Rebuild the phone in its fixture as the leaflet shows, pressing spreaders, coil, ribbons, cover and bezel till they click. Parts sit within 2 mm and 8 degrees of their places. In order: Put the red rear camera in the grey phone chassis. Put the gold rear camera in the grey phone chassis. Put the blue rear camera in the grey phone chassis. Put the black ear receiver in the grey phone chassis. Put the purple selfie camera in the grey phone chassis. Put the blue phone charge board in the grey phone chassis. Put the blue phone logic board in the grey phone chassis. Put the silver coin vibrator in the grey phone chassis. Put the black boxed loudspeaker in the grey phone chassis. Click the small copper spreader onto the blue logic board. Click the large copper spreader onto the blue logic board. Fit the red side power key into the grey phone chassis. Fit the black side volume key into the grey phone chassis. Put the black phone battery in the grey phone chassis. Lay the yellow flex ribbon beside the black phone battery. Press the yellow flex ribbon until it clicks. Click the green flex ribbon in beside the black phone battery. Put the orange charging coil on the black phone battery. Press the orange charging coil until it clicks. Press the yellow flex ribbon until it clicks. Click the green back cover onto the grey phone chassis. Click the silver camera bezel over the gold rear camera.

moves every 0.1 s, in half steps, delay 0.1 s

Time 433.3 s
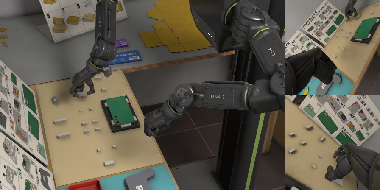C538 R438756588501600501403501474014t514521591i514558591m505536562r492533555l482533550e474670657 L509737512500600500600500491000t518463567i514459605m505463563r491467556l481468550e593665476

R363500543499504502500t500498500i500498500m500501500r499500500l500501500e500508485
R384504537t500503500i500498501m500500501e501514477
R416512528t500502499i500499500m500500501
R450516518t501507498i501493498m500500498r500501498l500500498
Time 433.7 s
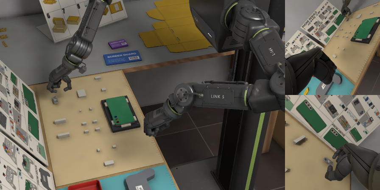C538 R418757594501600500403501475012t514521590i514556591m505537563r491533555l482533550e474671654 L509737512500600500600500491000t518463567i514459605m505463563r491467556l481468550e593665476

R478512510t500501500i500499500m500500499r501500500l500499500
Rt500504499i500497499m500500499r500500499l501500500
Rt500499501i499503501m500500501r500500501
R501500503r500500501l500500501
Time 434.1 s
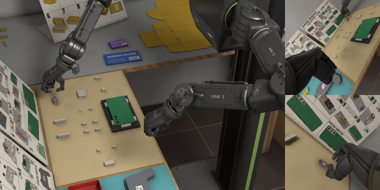C538 R414758595500600500403500475007t514525589i515553590m505537561r492534554l482533549e474673653 L509737512500600500600500491000t518463567i514459605m505463563r491467556l481468550e594665476

hold
R502500501
R503510497501498498500i500501500
R504520493503494497500
